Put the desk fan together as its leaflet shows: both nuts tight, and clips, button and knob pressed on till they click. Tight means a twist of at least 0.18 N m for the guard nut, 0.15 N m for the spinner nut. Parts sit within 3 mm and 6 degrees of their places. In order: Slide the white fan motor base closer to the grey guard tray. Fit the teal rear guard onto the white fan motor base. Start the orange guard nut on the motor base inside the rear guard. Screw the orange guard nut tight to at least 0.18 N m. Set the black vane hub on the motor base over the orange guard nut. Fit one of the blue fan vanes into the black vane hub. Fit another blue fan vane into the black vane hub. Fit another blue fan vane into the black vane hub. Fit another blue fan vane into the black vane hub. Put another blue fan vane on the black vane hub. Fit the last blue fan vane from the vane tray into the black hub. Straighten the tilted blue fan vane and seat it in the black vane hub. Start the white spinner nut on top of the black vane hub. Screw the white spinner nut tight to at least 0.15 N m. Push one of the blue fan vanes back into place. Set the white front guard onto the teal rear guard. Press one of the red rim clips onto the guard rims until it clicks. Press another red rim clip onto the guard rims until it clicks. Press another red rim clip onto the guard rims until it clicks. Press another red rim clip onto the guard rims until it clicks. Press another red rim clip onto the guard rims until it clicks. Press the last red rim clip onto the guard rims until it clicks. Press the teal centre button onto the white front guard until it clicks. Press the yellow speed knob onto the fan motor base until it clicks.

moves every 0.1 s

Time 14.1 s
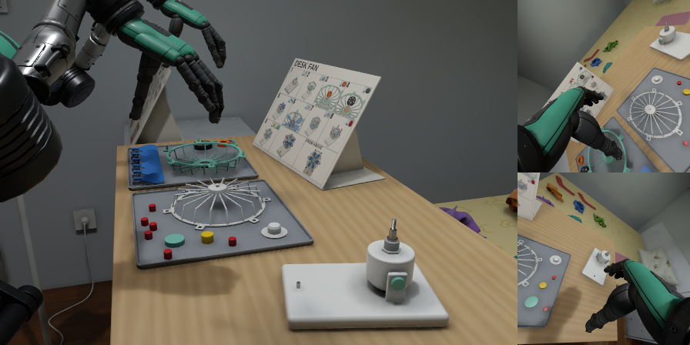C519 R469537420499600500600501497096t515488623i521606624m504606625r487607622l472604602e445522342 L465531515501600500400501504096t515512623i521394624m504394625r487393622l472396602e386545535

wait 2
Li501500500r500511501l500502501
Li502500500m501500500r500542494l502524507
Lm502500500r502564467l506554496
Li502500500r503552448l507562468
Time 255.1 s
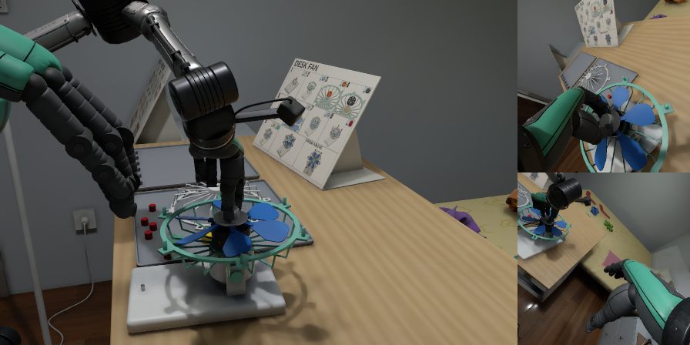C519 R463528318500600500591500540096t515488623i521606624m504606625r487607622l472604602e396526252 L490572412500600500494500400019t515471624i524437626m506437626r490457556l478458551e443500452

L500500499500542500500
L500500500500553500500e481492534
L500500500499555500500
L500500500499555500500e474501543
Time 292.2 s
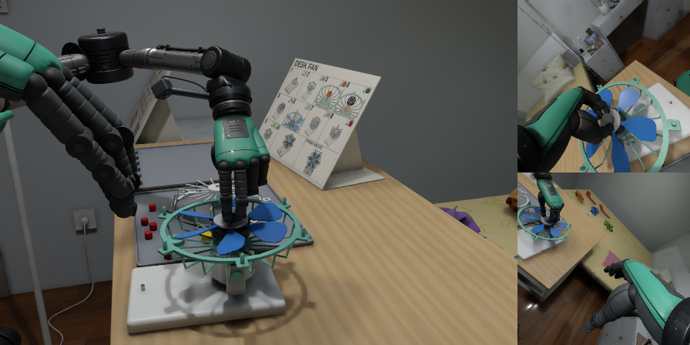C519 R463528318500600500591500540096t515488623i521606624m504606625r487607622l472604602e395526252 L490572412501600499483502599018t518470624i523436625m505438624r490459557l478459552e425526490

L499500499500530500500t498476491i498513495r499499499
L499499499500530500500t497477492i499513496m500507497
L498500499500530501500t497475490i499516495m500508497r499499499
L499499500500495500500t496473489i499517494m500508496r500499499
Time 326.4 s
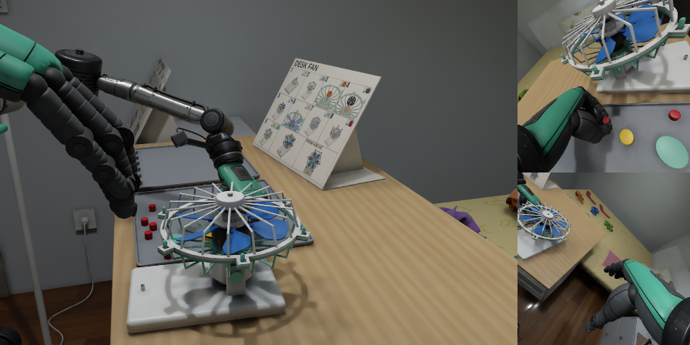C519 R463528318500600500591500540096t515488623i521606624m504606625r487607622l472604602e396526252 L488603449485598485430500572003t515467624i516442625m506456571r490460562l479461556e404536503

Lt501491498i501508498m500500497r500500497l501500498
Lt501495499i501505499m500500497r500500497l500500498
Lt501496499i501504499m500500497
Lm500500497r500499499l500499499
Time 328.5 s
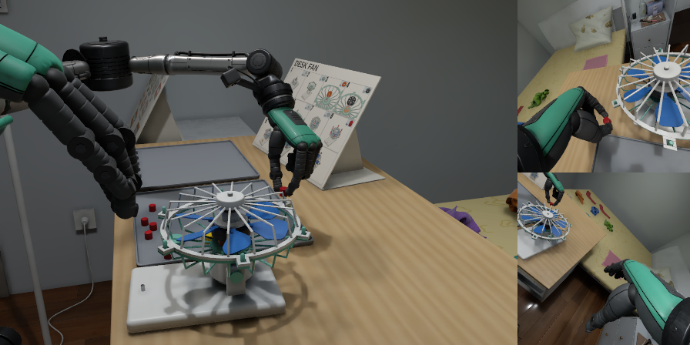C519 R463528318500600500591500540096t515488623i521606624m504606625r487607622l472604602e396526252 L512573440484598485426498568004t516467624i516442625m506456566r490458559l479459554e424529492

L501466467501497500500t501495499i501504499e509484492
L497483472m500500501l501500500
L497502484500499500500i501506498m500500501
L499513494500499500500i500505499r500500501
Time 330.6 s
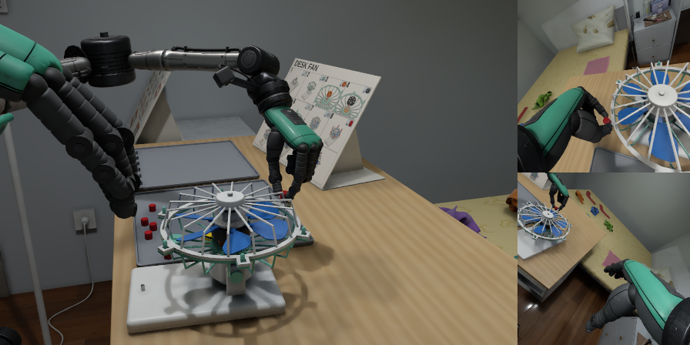C519 R463528318500600500591500540096t515488623i521606624m504606625r487607622l472604602e396526252 L511572430487598487424499565004t515468624i516442625m506456567r490458560l478459554e426527490

L500502500
L500503500
hold
L499502500
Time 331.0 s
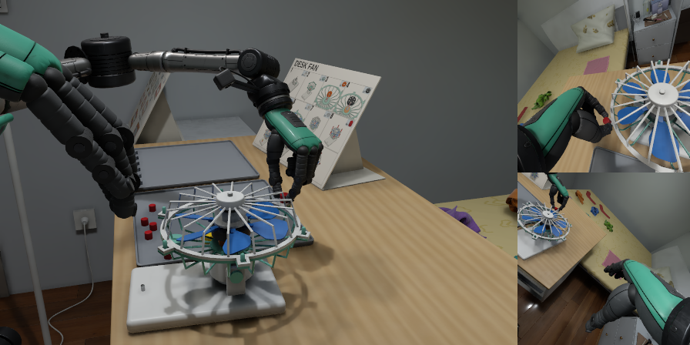C519 R463528318500600500591500540096t515488623i521606624m504606625r487607622l472604602e396526252 L511573430487598487424499565004t515468624i516442625m506456567r490458560l478459554e426527490

L499502500
Lt501495499
L500499500
hold
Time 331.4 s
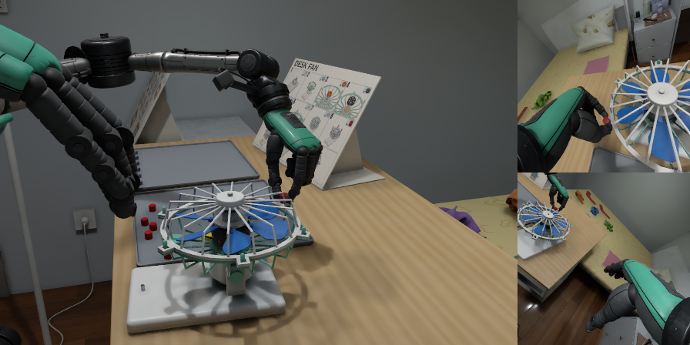C519 R463528318500600500591500540096t515488623i521606624m504606625r487607622l472604602e396526252 L511573430487598487424499565004t515468624i516442625m506456567r490458560l478459554e426527490

hold
Lt501494498r500500499
hold
L500500500
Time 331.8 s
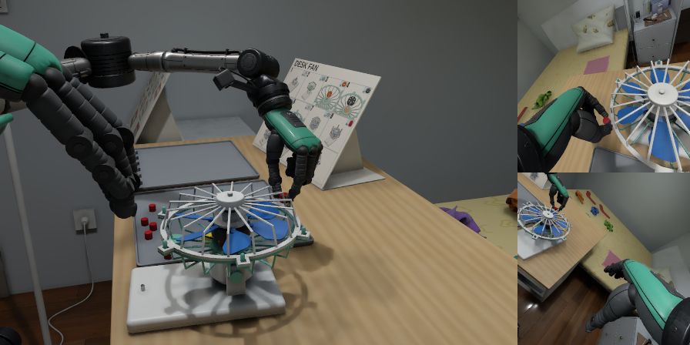C519 R463528318500600500591500540096t515488623i521606624m504606625r487607622l472604602e396526252 L511573430487598487424499565004t515468624i516442625m506456567r490458559l478459554e426527490

Lt502492498i501508498m500500499l500500499
L500501500m500500498r500499498l500499498
L500503500t501491498m500500497
L500504500i501508497r500499498l500499498
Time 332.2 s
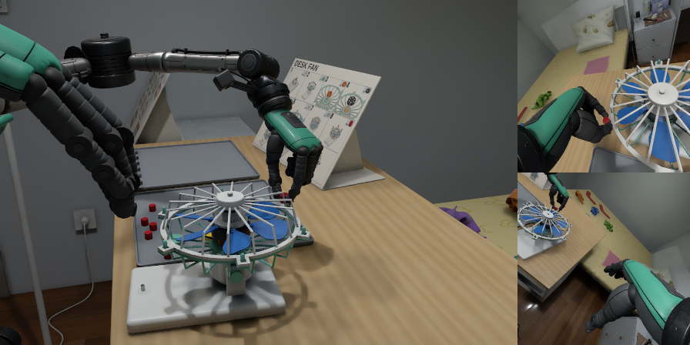C519 R463528318500600500591500540096t515488623i521606624m504606625r487607622l472604602e396526252 L511574430487598487424499565003t515467624i516442626m506456565r490458557l478459552e426528490

Lt501489497i501510496m500499498
Lt502487496i502511496
Lt502485495i502513495
L499501500t502483494i503514494r500499499
L499500500t502481494i503516494
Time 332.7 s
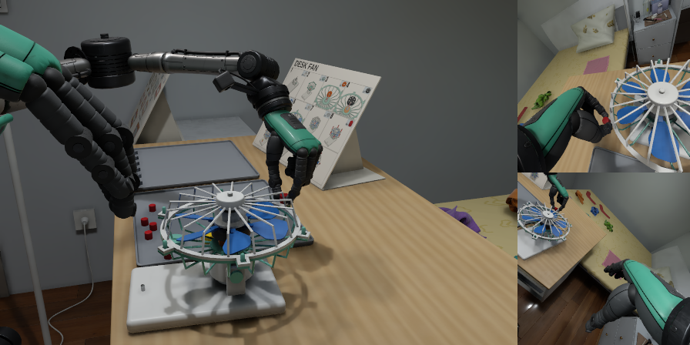C519 R463528318500600500591500540096t515488623i521606624m504606625r487607622l472604602e396526252 L511574430487598487424499565003t515467624i517443625m506455563r490457556l478458551e426528490

L500498500t502481493i503517493
hold
Lt503483495i502516494m500500499
Lt502486496i502513496
Lt502487496
L500499500t502492498i501507498
L500499500
Li500508497
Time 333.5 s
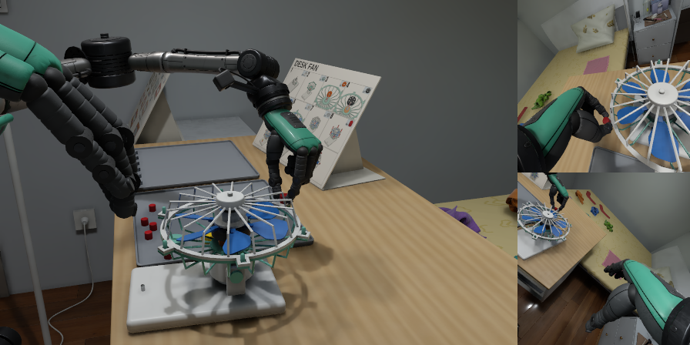C519 R463528318500600500591500540096t515488623i521606624m504606625r487607622l472604602e396526252 L511573430487598487424499565004t515467624i517442626m507455562r490457556l478458551e426528490

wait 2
Lt501494498i501505498
Lt500499500i500501500
Lt500501500i500499500
Lt500502500i500499500
Lt500502500i500498500
Lt500502500i500497500
Lt500503500i499495500m500501503r500502502l500501502
Lt500501500m500500504r500501503
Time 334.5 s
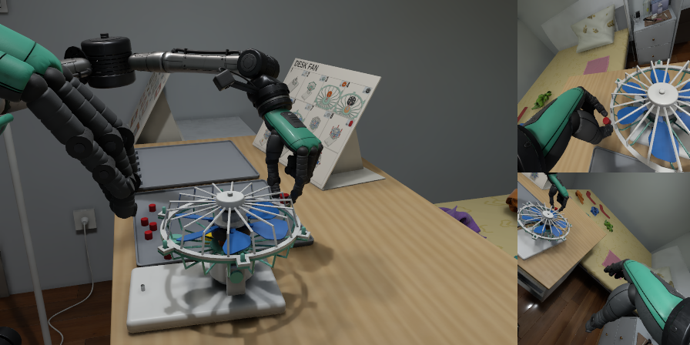C519 R463528318500600500591500540096t515488623i521606624m504606625r487607622l472604602e396526252 L511573430487598487424499565010t515471625i515437626m507455564r490458557l478459552e426528490

Lm500501504r500502507l501502506
Lm500501507r500500505l501501503
L500496501500501500500m500500505r500501503
L501488501500503500500m500499504r500500502l501501503
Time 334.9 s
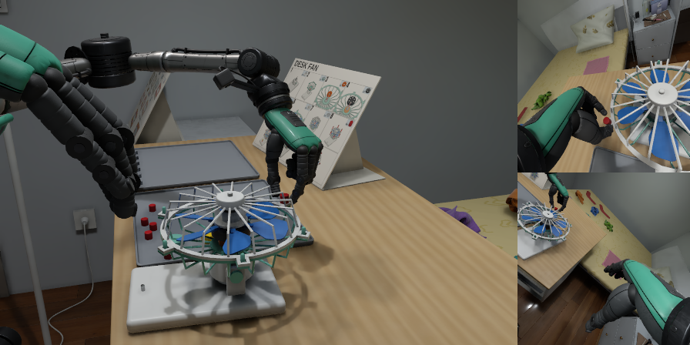C519 R463528318500600500591500540096t515488623i521606624m504606625r487607622l472604602e396526252 L511572431487598487425499566011t515471625i515435626m507456570r490459562l478460556e426528490

L502480501501510499500t500501500i500499500m500500502
L501479500503522496500m500500502r500500502
L499479499504534494500r500500502l500500502
L498479499504541493500m499500502e521495480
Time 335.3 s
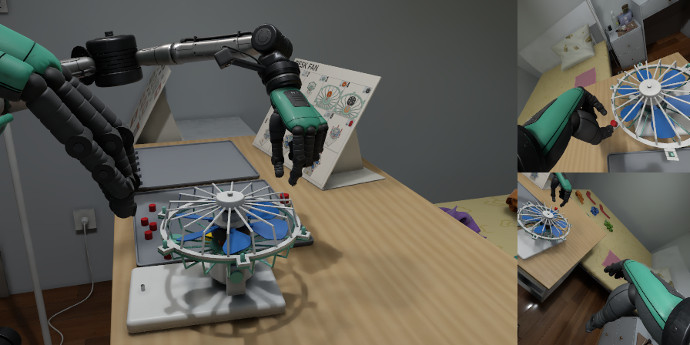C519 R463528318500600500591500540096t515488623i521606624m504606625r487607622l472604602e396526252 L512564431490599495453499588012t515472625i515434626m507456573r490459565l479461559e430526487

L493480500503544492500r500501501e516494482
L481483502502545491500r500501501e507496491
L466487505500544491500e496499504
L450495509499540493500e482504518
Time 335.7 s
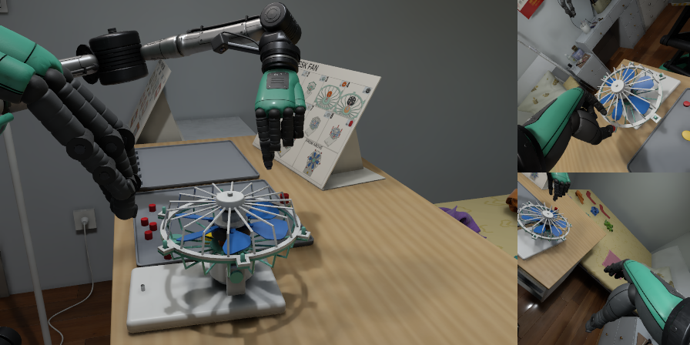C519 R463528317500600500591500540096t515488623i521606624m504606625r487607622l472604602e396526252 L502558432503600500514500599012t515472625i515434626m506456574r490460566l479461560e433525483

L440499512498536494500e473506526
L436502512498532495500e465507529
L435504511498528496500e463506527
L436506511497525497500
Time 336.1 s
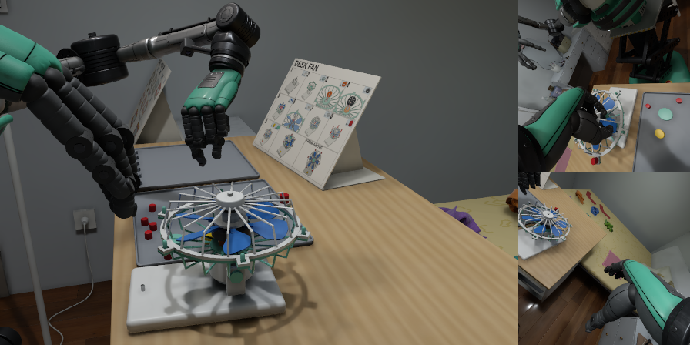C519 R463528318500600500591500540096t515488623i521606624m504606625r487607622l472604602e396526252 L477559437510599494555499583012t515472625i515434626m506456574r490460566l479461560e420527495

L440512511497524498500
L449529510497524498500
L463543507497522498500
L480554504497519499500
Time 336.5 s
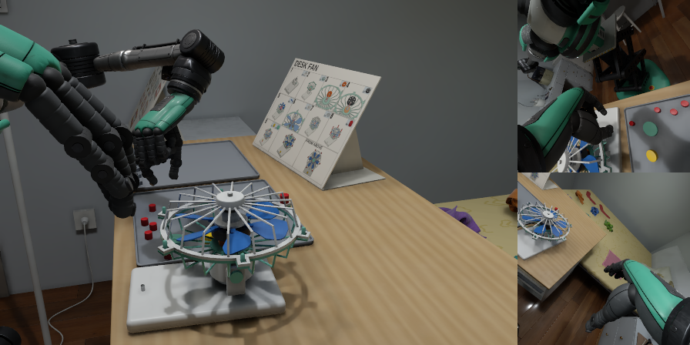C519 R462528318500600500591500540096t515488623i521606624m504606625r487607622l472604602e396526252 L458572440512598486579499561012t515472625i515434626m506456574r490460566l479461560e407531502

L493553501497516500500
L499541500498511500500
L500526500499506499500
L499512500500503499500
